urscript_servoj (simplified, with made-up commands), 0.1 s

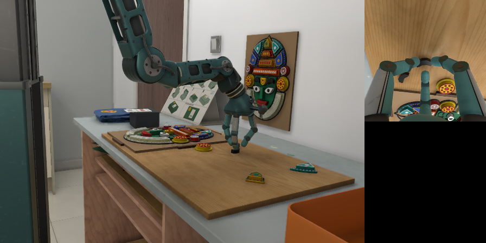R joints -22 14 82 -20 -60 -148, 502 136 49, 0 0 -100, -100 9 0, 26, tips 0 -21 152, 19 11 152, -18 11 152. Torso joints 777. Base. Camera 67 -801 302, 25 95 -18, 97 -25 3
servoj([-0.3844, 0.2402, 1.4302, -0.3437, -1.0556, -2.5873])
rq_move(210)
set_thumb([0.000, -0.021, 0.152])
set_index([0.019, 0.011, 0.152])
set_middle([-0.018, 0.011, 0.152])
set_torso([0.777])
set_base([0.000, 0.000, 0.0000])

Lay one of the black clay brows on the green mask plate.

servoj([-0.3840, 0.2413, 1.3984, -0.3494, -1.0267, -2.5755])
rq_move(209)
set_thumb([0.000, -0.022, 0.152])
set_index([0.019, 0.011, 0.153])
set_middle([-0.019, 0.011, 0.152])
set_base([0.000, 0.000, 0.0003])
